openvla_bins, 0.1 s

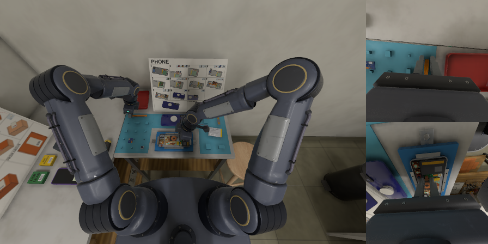R -22 83 727, -35 52 78, -1 83 -56, 12. L -312 -45 824, -29 53 80, 1 -83 55, 17. Base. Head 0 56. Camera 1444, 0 -56 -83

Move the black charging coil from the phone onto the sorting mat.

128 128 128 128 128 128 1 128 128 128 128 128 128 38 128 128 128 128 128
